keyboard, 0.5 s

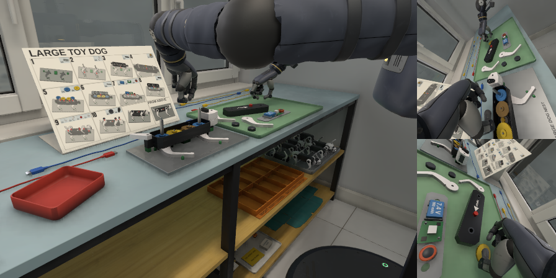R 239 263 1143, -1 100 5, -99 0 -17, 9, tips 17 30 106, 18 65 108, 6 43 74, -10 41 66, -21 39 59. L -60 181 737, -5 100 2, -31 0 -95, 10, tips 17 -29 106, 18 -63 107, 6 -43 73, -10 -40 65, -22 -39 59. Base. Camera 1024, 1 37 93, 100 -2 0

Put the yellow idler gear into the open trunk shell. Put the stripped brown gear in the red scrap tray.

R> a6 f2 w26 q11 L> d3 f44 w7 index 0 -3 1 little 0 0 1
